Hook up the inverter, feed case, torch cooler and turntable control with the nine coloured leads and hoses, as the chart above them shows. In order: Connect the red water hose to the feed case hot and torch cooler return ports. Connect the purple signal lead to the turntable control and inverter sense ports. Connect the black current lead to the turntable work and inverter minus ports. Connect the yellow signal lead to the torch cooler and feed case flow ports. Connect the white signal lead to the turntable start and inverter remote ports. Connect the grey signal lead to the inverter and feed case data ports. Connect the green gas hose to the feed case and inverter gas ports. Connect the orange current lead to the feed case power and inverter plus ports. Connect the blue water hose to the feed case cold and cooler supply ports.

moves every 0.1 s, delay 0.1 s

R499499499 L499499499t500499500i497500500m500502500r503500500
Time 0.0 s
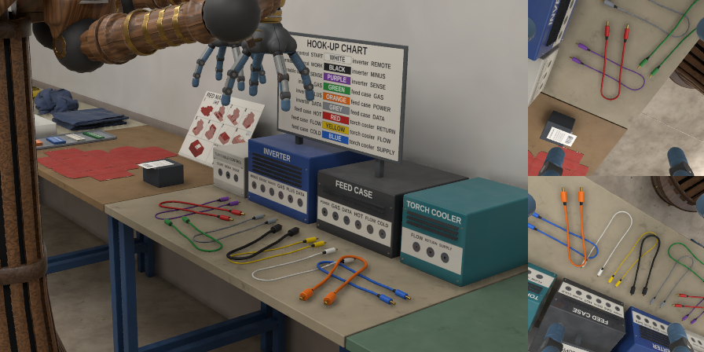C516 R502582729500600500465500594195t500390679i609500679m500609679r391500679e481525627 L473593868500600500535500406196t500610679i610500679m500390679r390500679e381534916

Lt500495501i491500502m500508502r509500502
Lt500472508i482500505m500518505r518500505
Lt500472508i482500505m500518505r518500505
R498500500 Lt500472506i482500504m500518504r518500504
Lt500476503i482500503m500518503r518500503
Lt500482501i482500502m500518502r518500502
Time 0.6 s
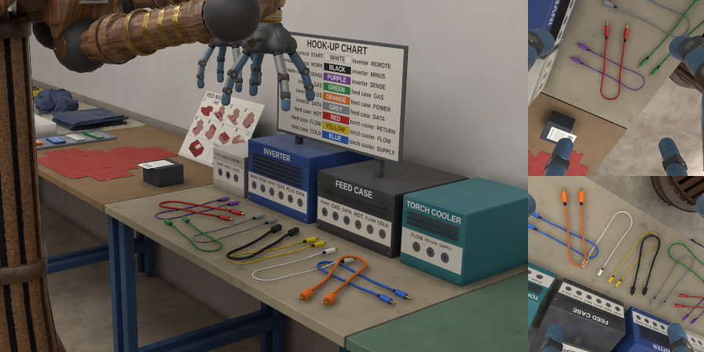C516 R501582729500600500465500594195t500390679i609500679m500609679r391500679e481525627 L473593867500600500535500406147t500578687i588500684m500412684r412500684e381534916

Lt500486499i482500501m500518501r518500501
Lt500492498i482500500m500518500r518500500
Lt500492497i482500499m500518499r518500499
Lt500490496i483500498m500518498r518500498
Lt500489496i486500498m500518498r518500498
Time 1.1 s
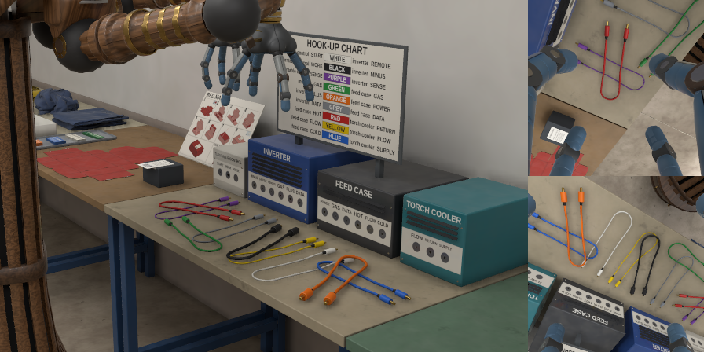C516 R501582729500600500465500594195t500390679i609500679m500609679r391500679e481525627 L473593867500600500535500406099t500557686i561500685m500439685r439500685e381534916

Lt500488495i490500498m500516498r516500498
Lt500491496i492500497m500514498r514500498
Lm500514498r514500498
L498499500i495500497m500513497r513500497
Li496500497m500513497r513500497
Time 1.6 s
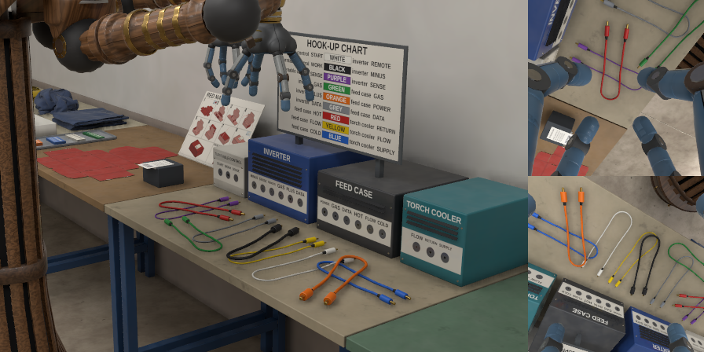C516 R501582729500600500465500594195t500390679i609500679m500609679r391500679e481525627 L473593867500600500535500406062t500543679i546500681m500462682r462500682e381534916

L498499499m500512497r511500497
L498499499m500508498
hold
hold
Rt500499498i498500499m500498499r502500499
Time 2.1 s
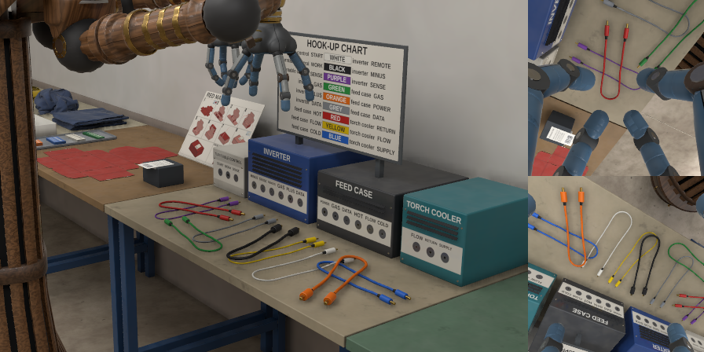C516 R501582729500600500465500594195t500390679i609500679m500609679r391500679e481525627 L472592867500600500535500406048t500542679i542500679m500475679r475500679e381534916

Rt500517505i482500505m500482505r518500505
Rt500528508i482500505m500482505r518500505
Rt500528507i482500504m500482504r518500504
Rt500528504i482500503m500482503r518500503
Rt500523501i482500502m500482502r518500502
Rt500520500i482500501m500482501r518500501
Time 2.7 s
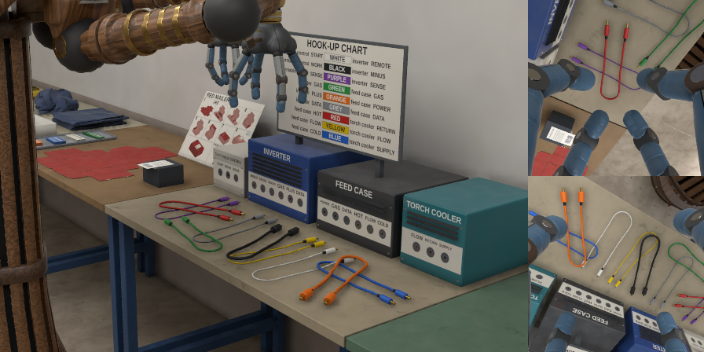C516 R501582729500600500465500594132t500430687i582500685m500582685r418500685e481525627 L472592867500600500535500406048t500542679i542500679m500475679r475500679e381534916

Rt500514498i482500500m500482500r518500500
Rt500511498i482500500m500482500r518500500
Rt500511497i482500499m500482499r518500499
Rt500511495i483500498m500483498r517500498
Rt500510495i488500498m500484498r516500498
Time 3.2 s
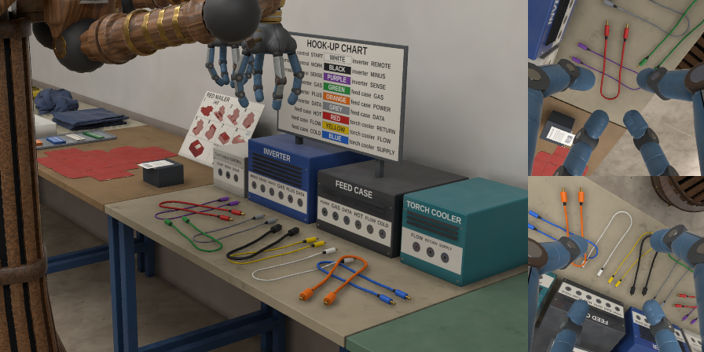C516 R501582729500600500465500594085t500451683i555500684m500555684r445500684e481525627 L472592867500600500535500406048t500542679i542500679m500475679r475500679e381534916

Rt500507496i491500497m500486498r514500498
Ri494500497m500487498r513500498
R498499499i495500497m500487498r513500498
R498498499i495500497m500488498r512500498
Rm500488498r512500498
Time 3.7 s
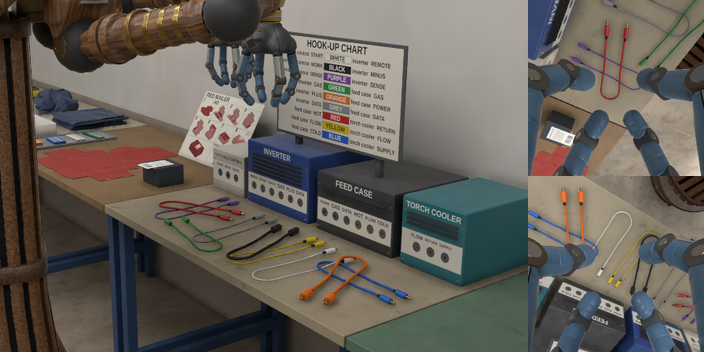C516 R501582728500600500465500594058t500458679i544500680m500535681r465500681e481525627 L472592867500600500535500406048t500542679i542500679m500475679r475500679e381534916

Rm500489498r511500498
hold
hold
B499502501
B497508503
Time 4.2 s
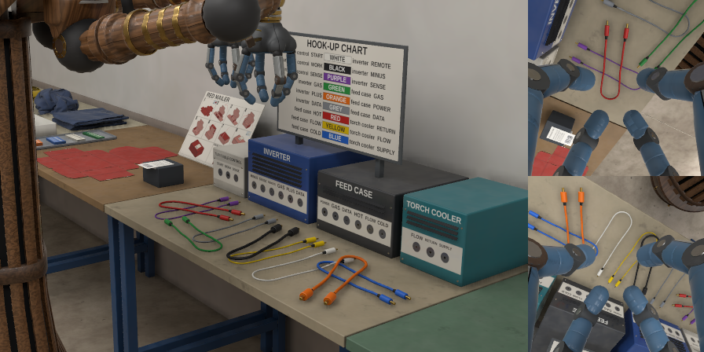C516 R501582729500600500465500594047t500458679i542500679m500525679r475500679e481525627 L472592868500600500535500406048t500542679i542500679m500475679r475500679e380534917

B494517507
B491526510
B488535514
B485542517
B483549519
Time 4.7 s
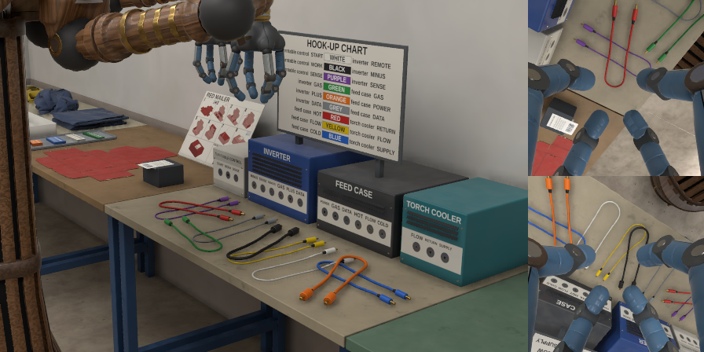C516 R491582748500600500461500592047t500458679i542500679m500525679r475500679e476525646 L456592885500600500539500408048t500542679i542500679m500475679r475500679e362534930

B481554521
B479558523
B477560525
B477562526
B477563526
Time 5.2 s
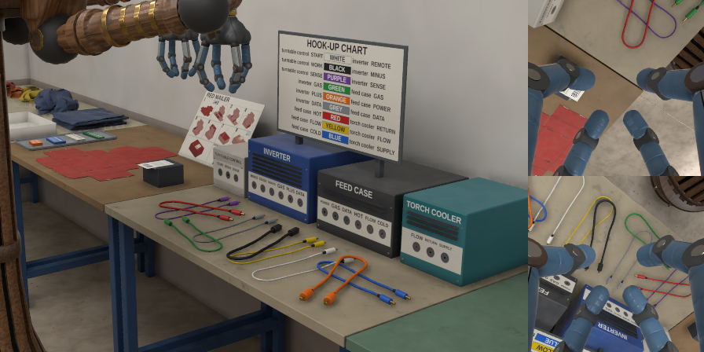C516 R468582785500600500453500588047t500458679i542500679m500525679r475500679e461525681 L421592919500600500547500412048t500542679i542500679m500475679r475500679e323534955

B477563525
B478561524
B480557523
B482552522
B483546519
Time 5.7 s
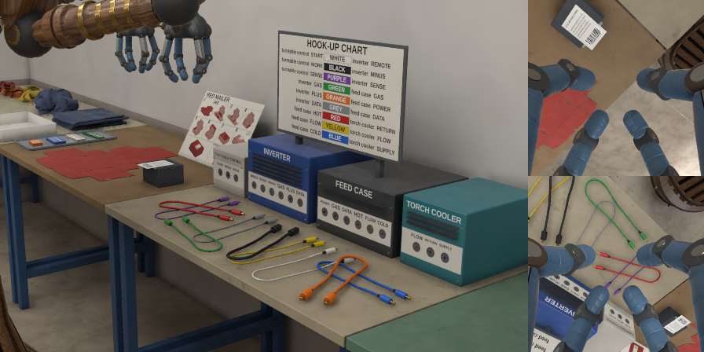C516 R440581821500600500445500583047t500458679i542500679m500525679r475500679e444525717 L381593950500600499555499417048t500542679i542500679m500475679r475500679e282535977

B486539516
B489532513
B492523510
B495514506
B498506502
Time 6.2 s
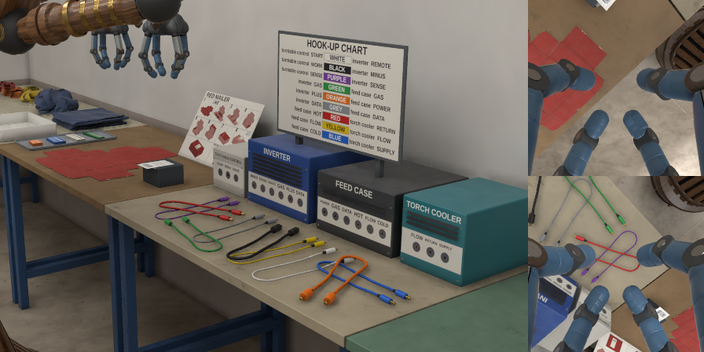C516 R426581837500600500441500581047t500458679i542500679m500525679r475500679e434525733 L361593964500600499559499419048t500542679i542500679m500475679r475500679e261534986

hold
hold
hold
hold
hold
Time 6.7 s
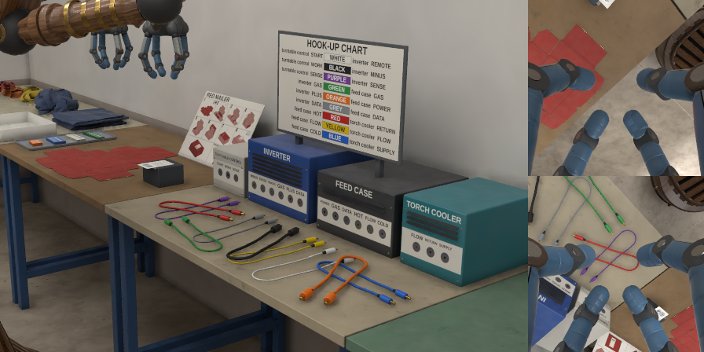C516 R427582837500600500441500581047t500458679i542500679m500525679r475500679e434525734 L362592963500600500559500419048t500542679i542500679m500475679r475500679e261534986

R518502500504501493500 L496493514505503495500
R539505499507502487500 L495486526510507490500
R546504497508502485500e493507481 L493481530512508489500
R546502495508502483500 L492480529512508490500
R545499494508502482500 L491478529513507490500e471495495
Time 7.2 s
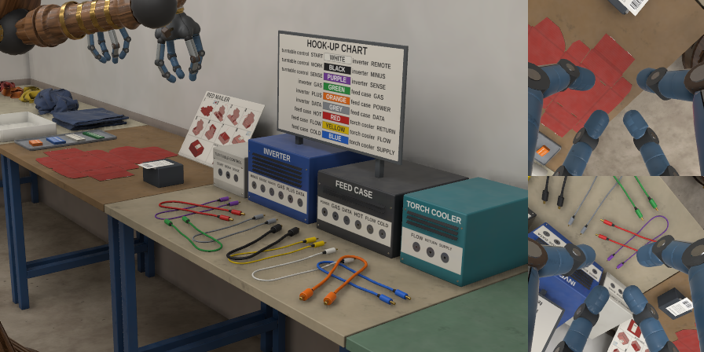C516 R446583836521597510444503583047t500458679i542500679m500525679r476500679e431528726 L360585976515598515550505413048t500542679i542500679m500475679r475500679e248534985

R545496493507501482500 L490477529514507491500e470493494
R544493491506500482500 L489475528515507492500
R543491489506500482500 L488474527515507493500
R541488487505500481500 L487472525516507493500
R540486485504500481500e488505481 L485471524516506494500e471496491
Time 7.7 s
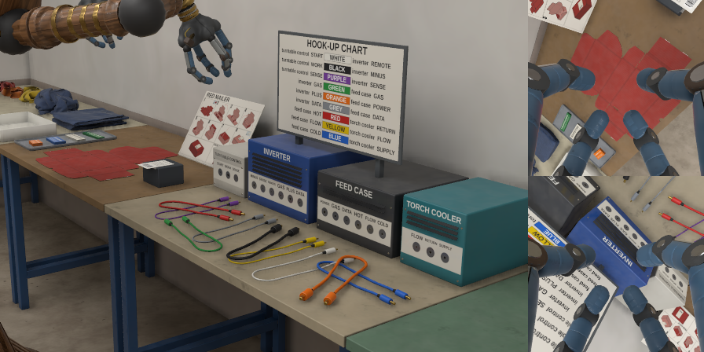C516 R471579832550584520447512584047t500458679i542500679m500525679r476500679e425532715 L355571993533587537540523411048t500542679i542500679m500475679r475500679e231531981

R537484484503499481500e487504481 L484469522517505495500e472493490
R534482483502499481500e487506482 L483468521517505496500e473494490
R532480481502499481500e487507482 L482468519517505496500e473495488
R530478481501499481500 L482468518517505497500e472495487
R527477480500498481500 L481466516518504498500e475495487
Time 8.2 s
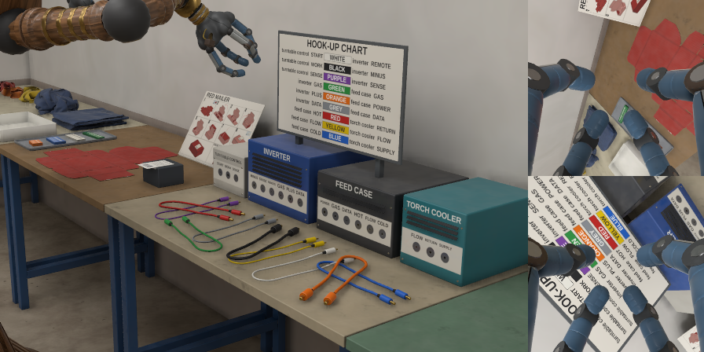C516 R491569823574563523451527583047t500458679i542500679m500525679r476500679e418534704 L347554999544569558534547418048t500542679i542500679m500475679r475500679e214528974

R524477480499498481500 L481467514518504498500e477498487
R521476479498498481500 L490473516516504496500e481509492
R518475480498498481500 L500481520515504493500e489519497
R516474480497498481500 L507488522515505491500e492526499
R514475481497499482500 L509491522515505491500
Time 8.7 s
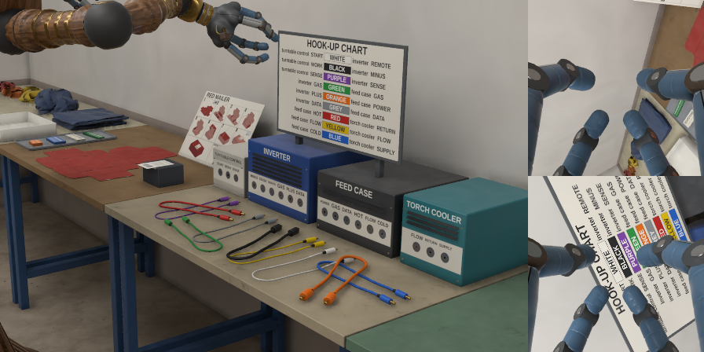C516 R503555812590536525460546580047t500458679i542500679m500525679r476500679e409537695 L344540999554545571533566433048t500542679i542500679m500475679r475500679e205533970

R511475485499499483500 L509491519516505491500
R510476491502498483500 L508490515516505491500
R509478497505497483500 L507491512516505492500
R507479501508497483500 L506492509517505493500e500539499
R505480502509497483500e500546503 L506492506517505493500e500539498
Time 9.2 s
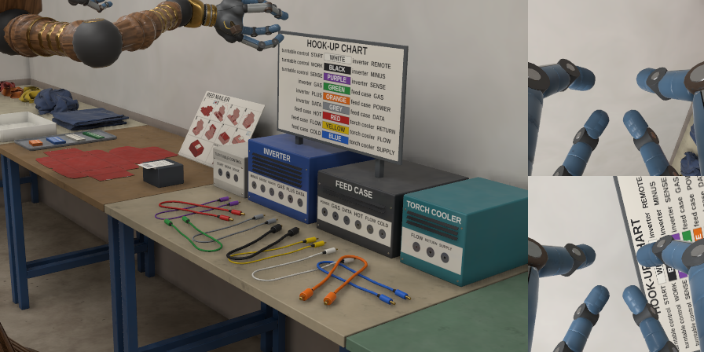C516 R509541809596506529472552581047t500458679i542500679m500525679r476500679e406551691 L349533999565515574538579451048t500542679i542500679m500475679r475500679e203552970

R503481502509497483500 L505493503517504494500e501541497
R499481502508497483500 L503494500518503495500e503544496
R495483502507496483500 L503496497518503495500e505545495
R492485503506496482500 L503497494518503496500
R489487503506496481500 L503498491518502497500
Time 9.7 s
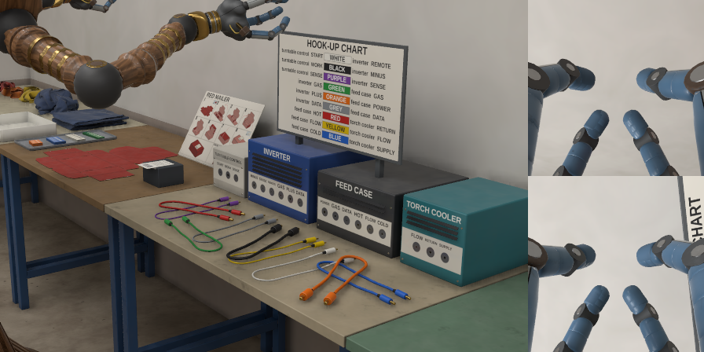C516 R508531811590474534482549586047t500458679i542500679m500525679r476500679e404575694 L352529999570485570542587476048t500542679i542500679m500475679r475500679e204572967

R486491505504496481500 L503500489518502497500
R483495507502496482500 L504501486518502498500
R479499510500496482500 L504503484518501499500e512544488
R476503514499496481500 L504504481518500499500e514543487
R474511519496496482500 L505506479518499499500e516544485
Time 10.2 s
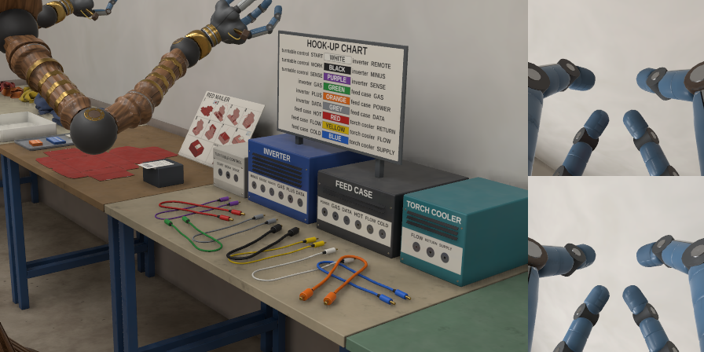C516 R498528816574446539493552585047t500458679i542500679m500525679r476500679e397604704 L354529999570462560544590506048t500542679i542500679m500475679r475500679e208594961

R474518524494496483500e479556534 L506506478518499500500e517543483
R475525528491497485500e478550534 L507508476518499501500e517542482
R476531531489498488500e479543531 L507509474518498502500e518541480
R478533532488498490500e484529522 L508510473518497502500e519540479
R482531530489498492500e493512509 L509511472517497503500e520538478
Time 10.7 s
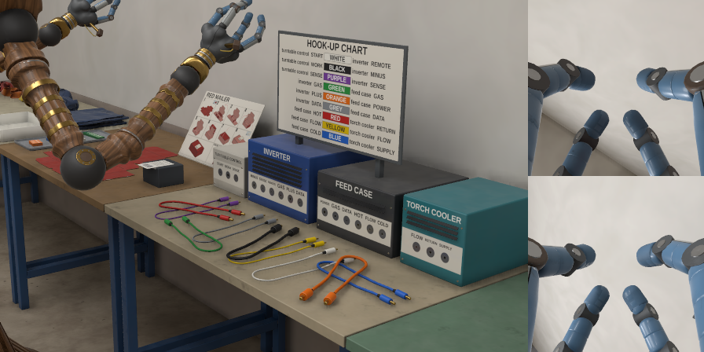C516 R485541832558438553504567575047t500458679i542500679m500525679r476500679e386627719 L358533999569446547540584537048t500542679i542500679m500475679r475500679e216615951

R489520519493499495500e500501501 L511512471517497504500e521536476
L511512472516497503500e521533477
L507508482510498502500e515521485
R499499499
hold
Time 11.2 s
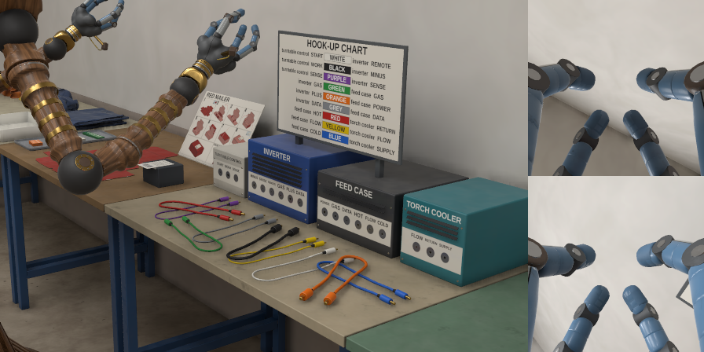C516 R482547837555439557506571570047t500458679i542500679m500525679r476500679e386628719 L362538992570440538534575556048t500542679i542500679m500475679r475500679e223628942

hold
hold
hold
R495510512494496502500 L509503484503506503500
R491521525487492503500 L518507470506512507500
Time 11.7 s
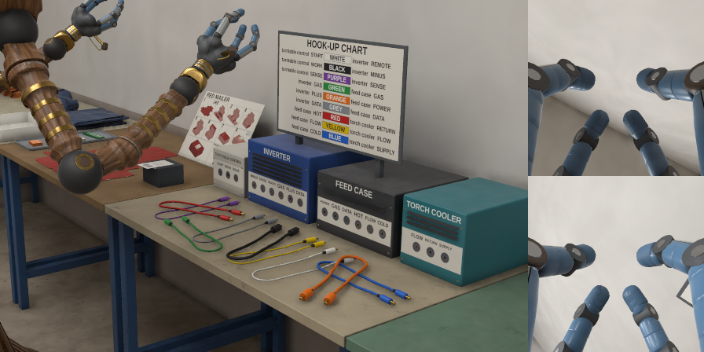C516 R481549840554441561504573568047t500458679i542500679m500524679r476500679e386627718 L364538990573441535534575556048t500542679i542500679m500475679r475500679e223628942

R489527529485490504500 L520510464508514509500
R488529528485490504500 L518511463508515509500
R486529525485490504500e504494496 L515514462508515509500
R484530522485490504500e497507506 L513515462508515510500
R482531520485490504500e498505504 L510516462508515510500e501500501
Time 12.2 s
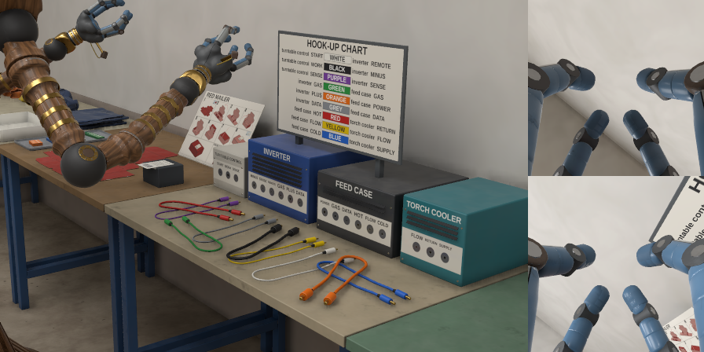C516 R475565855544464582487588545047t500458679i542500679m500524679r476500679e388624715 L374546969587451506537573557048t500542679i542500679m500475679r475500679e224629941

R483531517484490504500e507490494 L507517463508514509500e503501501
R486524512484490502500e515478487 L506515470511511508500e504499504
R490516507483491501500e518475488 L506511479514508507500e506495509
R494507503483493500500e522468488 L507507488516506505500e508493512
R496501502483494499500e527459486 L507505494518503504500e509491514
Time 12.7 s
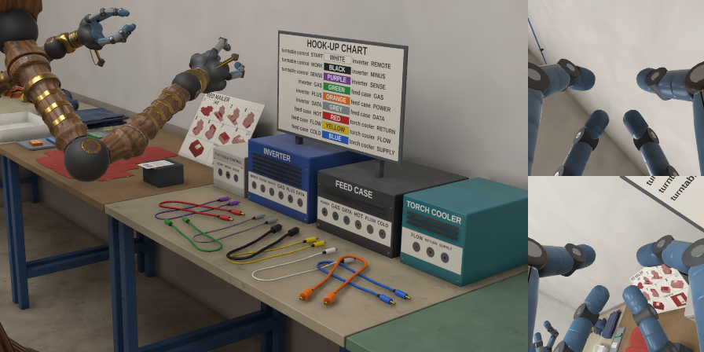C516 R468578862531493595479597514047t500458679i542500679m500524679r476500679e394614710 L379553955592465481538565566048t500542679i542500679m500475679r475500679e226628943

R496497502482494498500e531452486 L506505496518502503500e509491515
R497494501482495498500 L505505497518502503500e508491515
R497492502482496497500 L504504498518503502500e508490515
R496491504482496497500 L504504498518503502500e508488515
R494491506482497497500 L504505498518503502500
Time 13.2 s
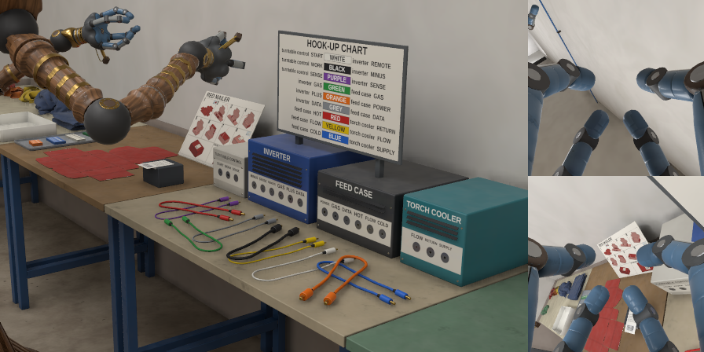C516 R467577863523524594483596480047t500458679i542500679m500524679r476500679e409587705 L382557952592478467539541583048t500542679i542500679m500475679r475500679e230623951

R494492508483499498500 L503504499518503502500
R491494511483501498500 L503504499518503501500
R488496513482502497500 L502504500518503501500
R485497514482503496500 L502504500518504501500
R484497515483503494500 L501503501517504500500
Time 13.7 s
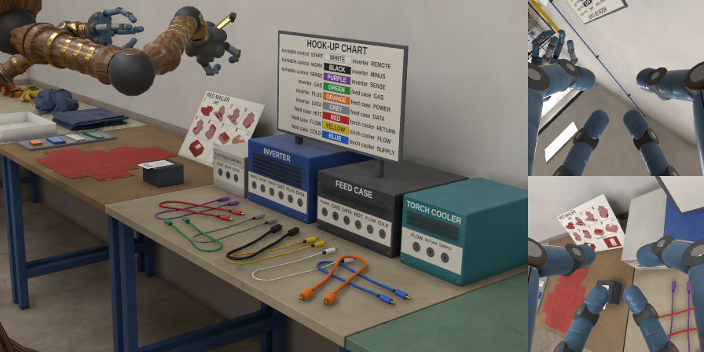C516 R462576869526552581487585450047t500458679i542500679m500524679r476500679e423559711 L385560952590493457544511589048t500542679i542500679m500475679r475500679e233616959

R484497515484503492500 L501503500517505500500
R485498514484502491500 L501502501518505500500
R485500516485502490500 L501501501518505500500
R485505520485502490500 L500500501517506499500
R482512528485502490500 L500501501517506499500
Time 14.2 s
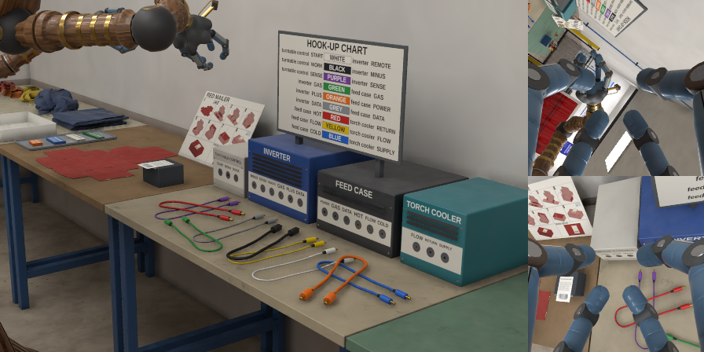C516 R455577878539568562497569427047t500458679i542500679m500524679r476500679e435537730 L386562953585508448553482583048t500542679i542500679m500475679r475500679e238608966

R479517536486503489500 L500501501517506500500
R476515540488504488500e518474582 L503502499516504502500
R474510539490504487500e511475583 L505503495516501503500
R481504525494503491500 L506505492517499504500
L506505491517499504500
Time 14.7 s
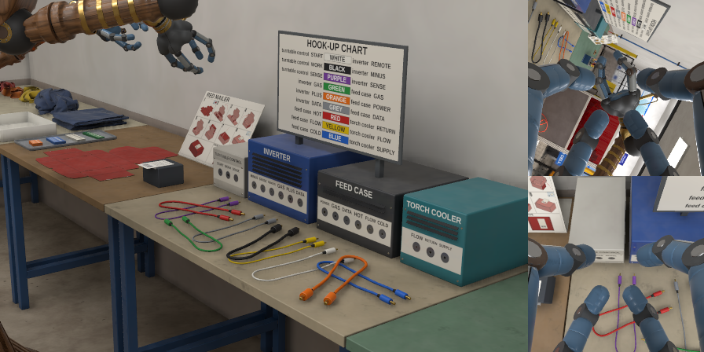C516 R445583897556569546505552415047t500458679i542500679m500524679r476500679e442524767 L388565952581528449558460571048t500542679i542500679m500475679r475500679e240595974

R499499497 L507504490518499504500
R501500495500500500500 L507505490518499504500
L505506494518499504500
L504506497518500504500
L503505497518500503500
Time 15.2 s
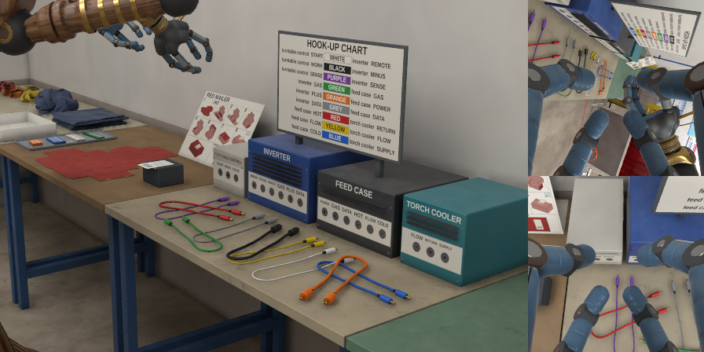C516 R445583896557569545505552415047t500458679i542500679m500524679r476500679e442523768 L391569949579548463561442555048t500542679i542500679m500475679r475500679e241579980

L503504496519500503500
L502503496519501503500
L502502496518502502500
L501502497518502502500
L501502497518502502500
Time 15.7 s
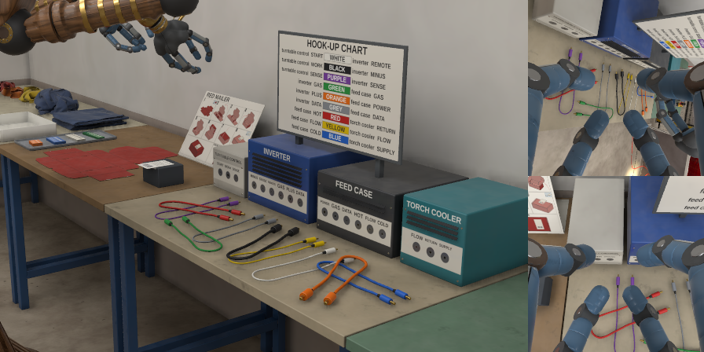C516 R445583896557569545505552415047t500458679i542500679m500524679r476500679e442523768 L393572949576562480565430531048t500542679i542500679m500475679r475500679e243564984

L501502497518502502500
L500501497518502501500
L500499497518503501500
L500499497518503502500
L503505498518503503500
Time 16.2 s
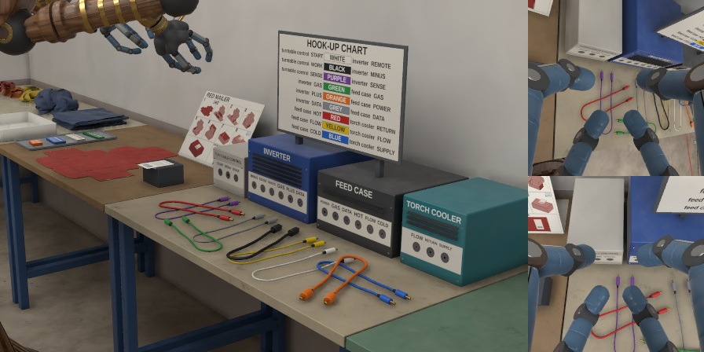C516 R445583896557569545505552415047t500458679i542500679m500524679r476500679e442523768 L393573949574567499567426502048t500542679i542500679m500475679r475500679e247551986

L507511499517502505500
L513515500517500506500
L517516499517499507500
L519514495517498507500
L520511492517497507500
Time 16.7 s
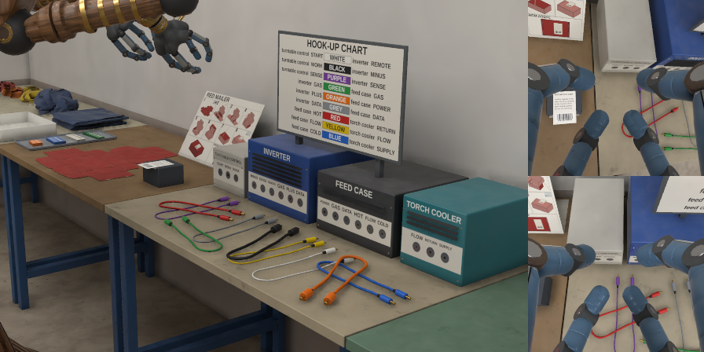C516 R445584897557569545505552415047t500458679i542500679m500524679r476500679e442523768 L400581950566572520575437479048t500542679i542500679m500475679r475500679e264539986

L521507487518496505500
L522503483517495504500
L515500486512496502500
hold
hold
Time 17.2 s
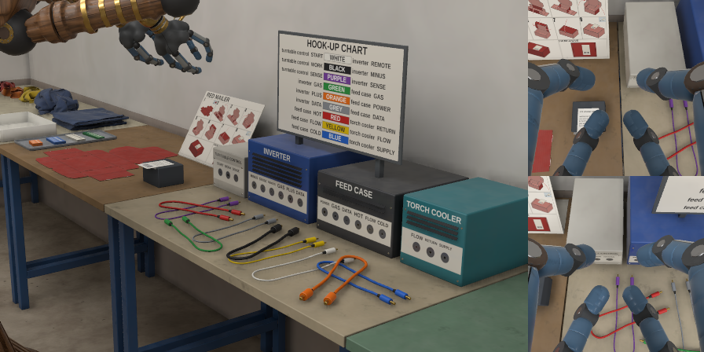C516 R445584896557569545505552415047t500458679i542500679m500524679r476500679e442523768 L409584945560569541580448470048t500542679i542500679m500475679r475500679e287529983

L497499500
hold
hold
L501500499
hold
